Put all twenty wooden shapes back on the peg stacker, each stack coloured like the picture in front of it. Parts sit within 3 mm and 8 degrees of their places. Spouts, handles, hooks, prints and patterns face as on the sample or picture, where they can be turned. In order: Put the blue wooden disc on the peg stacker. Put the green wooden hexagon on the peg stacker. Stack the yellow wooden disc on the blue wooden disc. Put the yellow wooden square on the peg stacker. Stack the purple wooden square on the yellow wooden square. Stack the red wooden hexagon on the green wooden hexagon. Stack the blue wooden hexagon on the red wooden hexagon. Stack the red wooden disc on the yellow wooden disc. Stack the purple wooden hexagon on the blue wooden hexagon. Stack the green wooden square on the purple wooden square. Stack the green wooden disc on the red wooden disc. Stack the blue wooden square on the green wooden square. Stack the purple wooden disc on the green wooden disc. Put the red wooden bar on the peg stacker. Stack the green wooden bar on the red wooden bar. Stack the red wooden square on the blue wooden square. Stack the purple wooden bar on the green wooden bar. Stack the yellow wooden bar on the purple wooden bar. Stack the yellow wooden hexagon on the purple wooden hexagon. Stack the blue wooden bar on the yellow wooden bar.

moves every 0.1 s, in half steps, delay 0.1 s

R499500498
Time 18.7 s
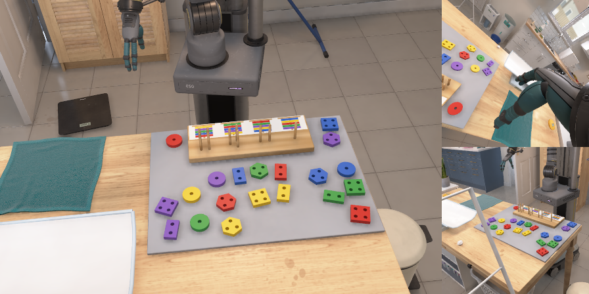C545 R437680521500600500487500401080t513490603i518589604m503590605e469636619

B500504502
B501514509
B503529517
B504542525
B504552531
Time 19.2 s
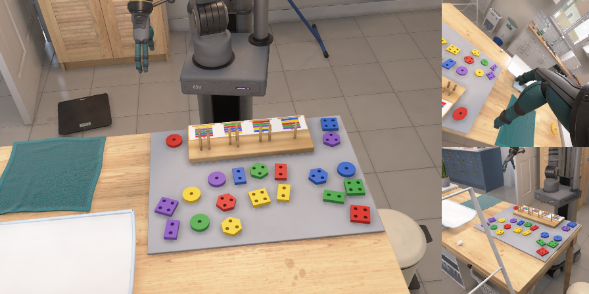C545 R447680518500600500490500401080t513490603i518589604m503590605e475636618

B504559536
B504562538
B504561537
B504557534
B503549529
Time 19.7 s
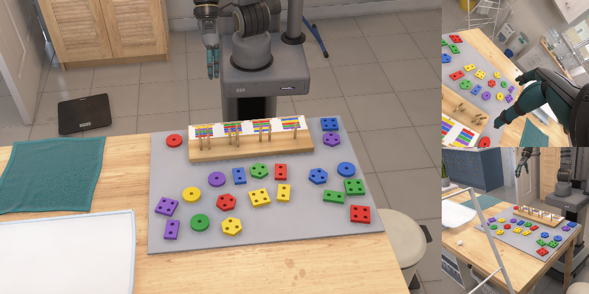C545 R493680509500600500503500400080t513490603i518589604m503590605e505636612

B503538523
B502524515
B501510507
hold
hold
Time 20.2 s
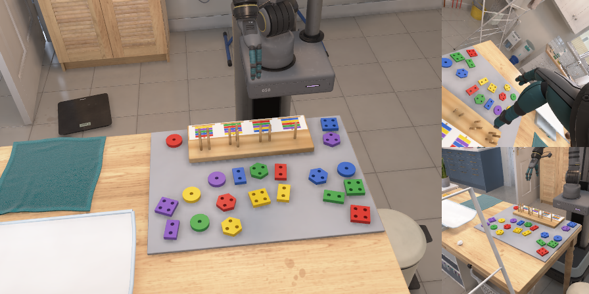C545 R514680508500600500509500400080t513490603i518589604m503590605e523636610

hold
hold
hold
hold
R514514495500496500500t500505501i500495501m500495500
R532532489500490500500
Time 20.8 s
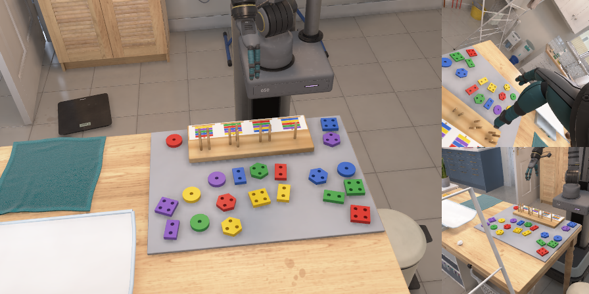C545 R513680507500600500509500400080t513490603i518589604m503590605e522636610

R553552484500484500500t500504501i500495501m500495500
R565566480500480500500t500506500i500495500m500495500
R575578478502476499500m500495500
R581586476502474499500t500505501i500498500m500499500
R584590473500472500500t500517501i500490501m500494500
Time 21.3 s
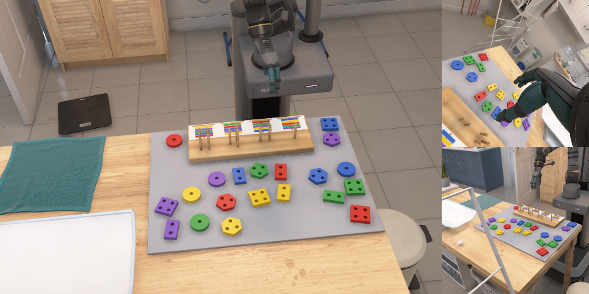C545 R526693504500600500523500403069t513499604i518580605m503581605e523635606

R586590475499472498500t499500500i500499500m500498500
R584590476499472498500t500497499i500501500
R584590476500472500500t500492499m500501500
R584590476500472500500
R584590476500472500500
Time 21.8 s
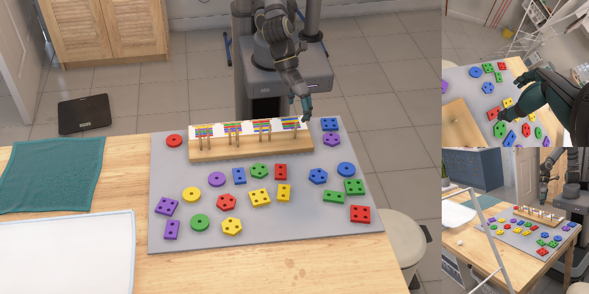C545 R545713498500600501544501410067t512500605i518579606m504579605e530634593

R583590475499474498500
R583590475499474498500
R583590475499472498500
R583590475499472498500
R580588477499472498500
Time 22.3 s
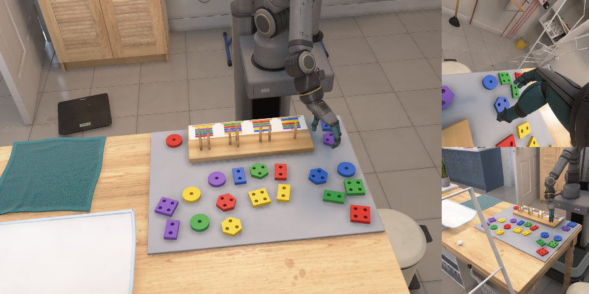C545 R564734492499600501562501422068t512499605i518580606m504579605e547639575

R574584479499474498500
R561574483499478498500e540550446
R548560485499484498500
R533544491499488498500
R520530493499492498500
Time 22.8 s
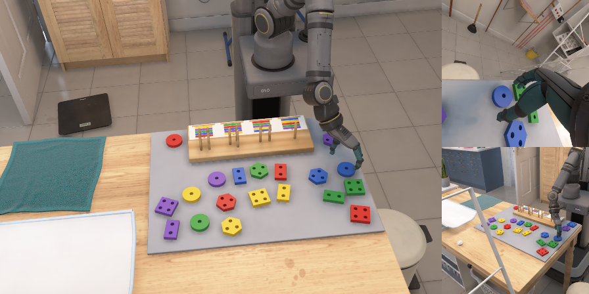C545 R579751488499600500574501433068t512499605i518580606m504579605e557650561

R508518497
hold
R500500500
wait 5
R497498500
hold
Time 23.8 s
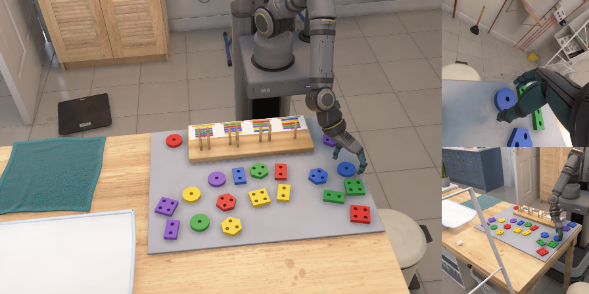C545 R580754488500600500576500435068t512499605i518580606m504579605e559653558

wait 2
R498510497502498499500t500502500i500499500m500497500
R496520495t500508500i500493500m500492500
R495526496t500511500i500490500m500488500
R497522500t500511500i500490500m500490500
Rt500504500i500492500m500495500
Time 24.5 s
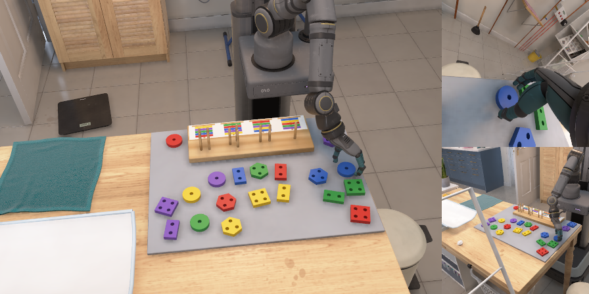C545 R580757487500600501577500436056t513505605i518574606m504573605e559654556

R500506500t500498500i500497500m500499500
Rt500502500i500500499m500499500
Rt501509499i500498499m500497499
Rt501515498i500495499m500495499
Rt501514499i500494500
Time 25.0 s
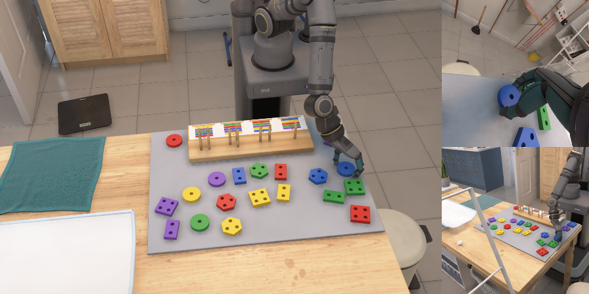C545 R580759487500600501577500436048t513508605i518569605m503568605e559655555

Rt500514499i500491500m500492499
R497496500i499490500
R497488500
R497474502
R487458512500496500500
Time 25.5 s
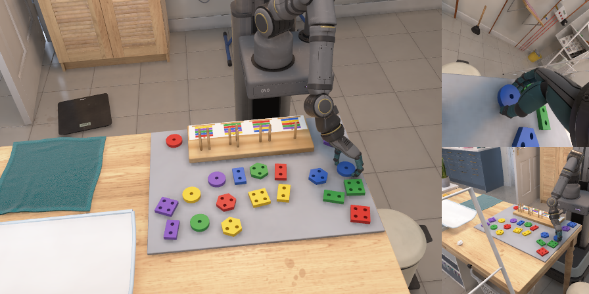C545 R580758487500600500577500436046t513509605i518568606m503567605e559655555

R470446524500492500500
R451438541500488500500
R437436553500486500500
R426438561500484500500
R424440565500484500500
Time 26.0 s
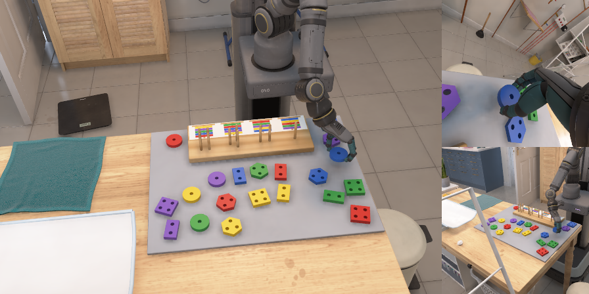C545 R573747493500600500580500441046t513509605i517568606m503567605e553646563

R421446568500484500500
R421450568501484502500
R421458565503484500500
R426466561503486500500
R436482551501488502500
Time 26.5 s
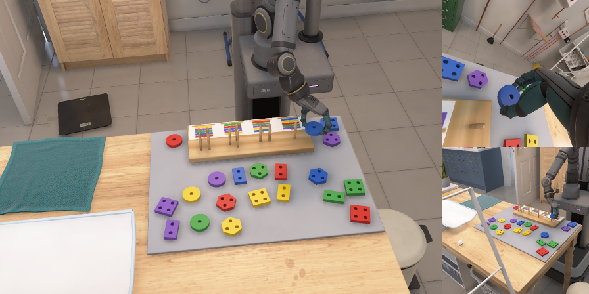C545 R556735509500600499587500451046t513509605i517568606m503567605e541637577

R449496542500490500500
R467508526
R482512513503496500500
R492510503t499515498i500492499m501494499
hold
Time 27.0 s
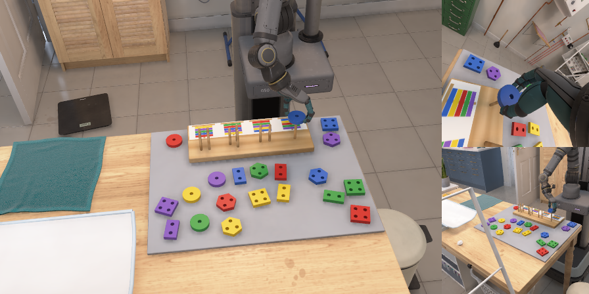C545 R546734517500600500590499457046t513509605i517568606m503567605e536635582

hold
hold
R502504499
R502508496502500499500
R502514496
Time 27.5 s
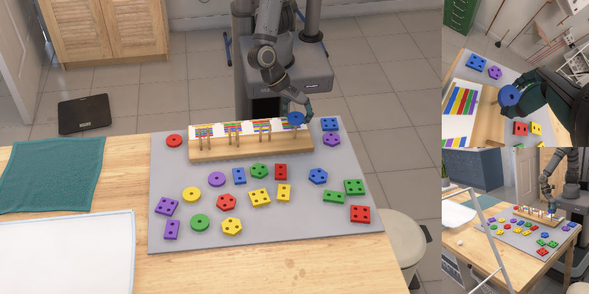C545 R546735517500600500590500457046t511509605i518568606m504567605e536635581

R500520497t502515498
R500528500
R500538500e521512465
R499550498
R499558498
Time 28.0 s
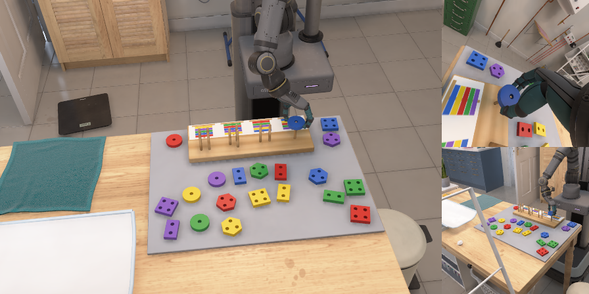C545 R546740517500600501590500457046t512509604i518568606m504567605e539637576

R497560500
R498554501
R500540500
R500526500
hold
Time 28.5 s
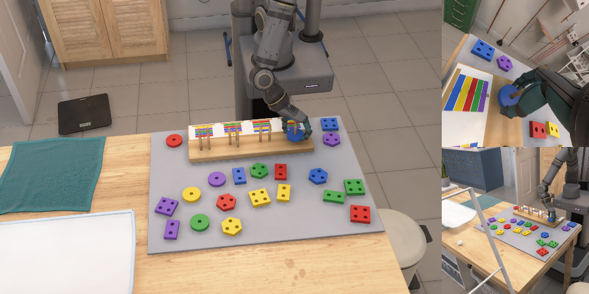C545 R546752517500600501590500457046t513509604i518568606m504567605e543642565

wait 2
Rt501511499i500494499m500495499
Rt500504500i500498500m500498500
Rt500499500i500501500m500501500
R499498498t500499500i500501500
R499490498t500498500i500502500m500502500
R499480498t500498500i500502500m500503500
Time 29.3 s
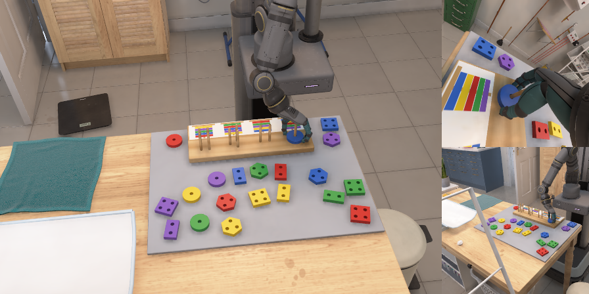C545 R546753517500600501590500457049t513507605i518570605m504569606e543643564

R500456500t500495500i500506500m500507500
R499434498497500500500t500493500i500508500m500509500
R490414490497504500500
R476412478498510501500
R456432456500518500500
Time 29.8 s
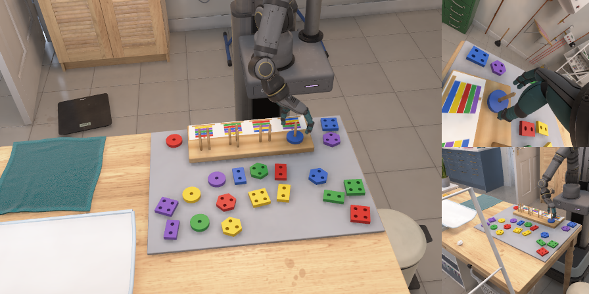C545 R545741516500600500590499456065t513501605i518578606m503578606e540638574

R435460434500524500500
R422488420502528499500
R419506415500530500500e516534424
R421524419500530500500
R425540424498530501500
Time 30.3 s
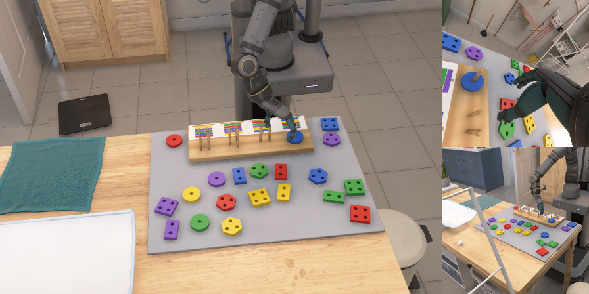C545 R530735501500600500580500440066t513500605i518578606m503579606e539640569

R435558434498530501500
R447570447498528501500
R464572464500524500500
R478566479500520500500
R490552490498514501500
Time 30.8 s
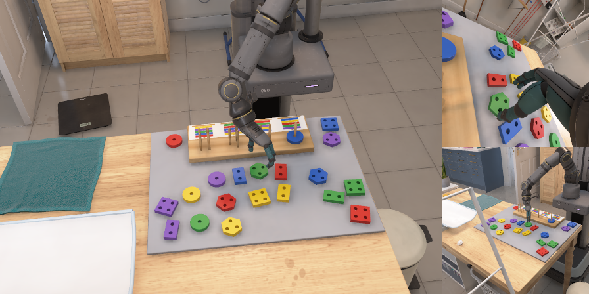C545 R518748489500600501565500424066t513500605i518578606m503579606e538651553

R495536496498510501500
R498520501
hold
R500502500
hold
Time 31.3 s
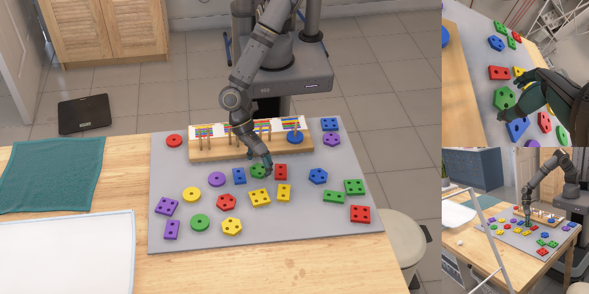C545 R517754488500600500561500421066t513500605i518578606m503579606e537654549

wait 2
R502510499t500503500i500498500m500498500
R502520499t500508500i500492500m500492500
R502526499t500512500i500489500m500488500
R500522500t500511500i500489500m500489500
Rt500504500i500498500m500499500
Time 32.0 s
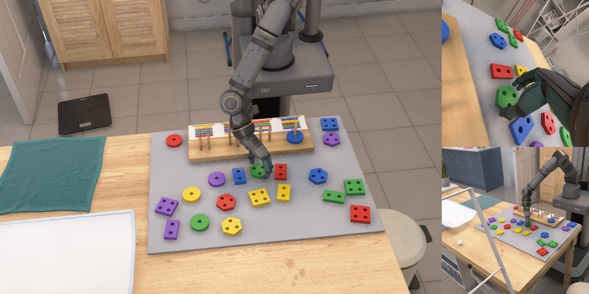C545 R517758488500600500561500421049t513508605i518570606m503570606e537656548

R498506501t500508499i499497499m500500499
Rt501513499i499494499m500498499
Ri499493499m500496499
Rt501513498i500490499m500493499
R499498498i500489499e506504498
R499488498t501513498
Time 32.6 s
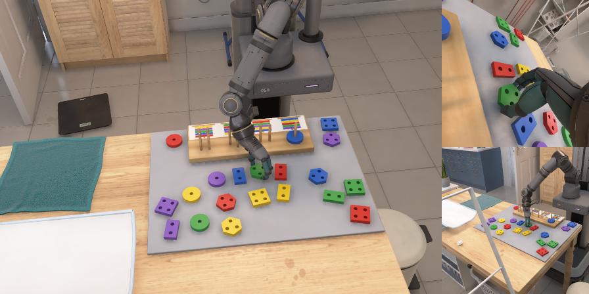C545 R517759488500600500561500421045t513511604i518569605m503569605e537657547

R500474500i500490499
R496450505500492500500
R492430513500482500500
R480414527500472500500
R467408543500466500500
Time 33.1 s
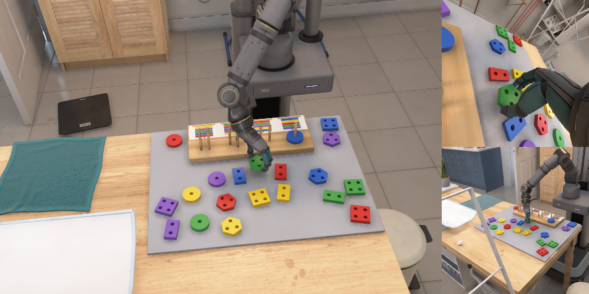C545 R516749489500600500566500425045t513510604i518568605m503568605e538653550

R456412562500464500500
R447424573502462499500e480470537
R444444580502464499500e478480528
R443464578502468499500e479488518
R452488567502472499500
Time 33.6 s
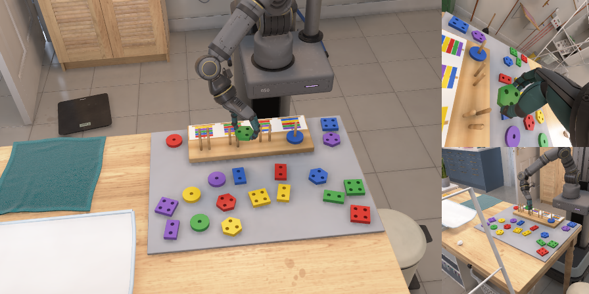C545 R506732504500600499584500446045t513510604i518568605m503568605e533646559

R463508551502478499500
R478518531501484502500
R489520515501490502500
R496512505
R498506501
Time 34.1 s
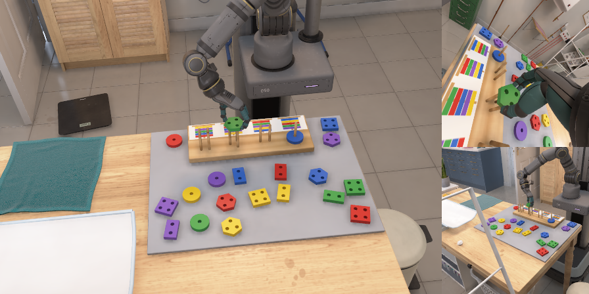C545 R500734513500600500591500458045t513510604i518568605m503568605e530646559

hold
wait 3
R502504499
R502510499t500515498m500495499
R500518500
R500528500
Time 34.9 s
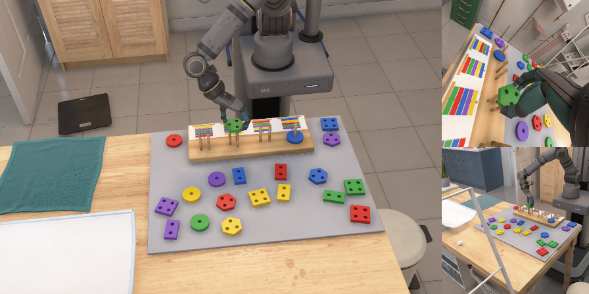C545 R500736513500600500591500458045t513510604i518568605m503568605e529646558

R500538500
R500550500
R500560500
R500560500
R500554500
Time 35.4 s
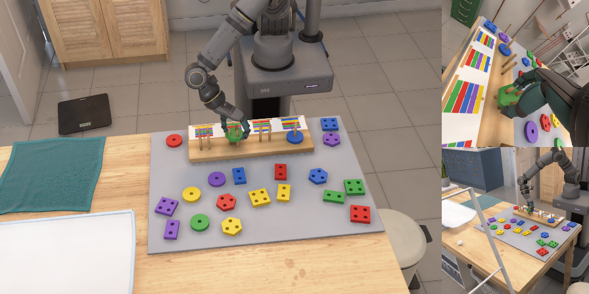C545 R500746513500600500591500458045t512510604i518568605m503568605e528650554

R500540500
R500526500e498518484
R499512498e502510489
hold
hold
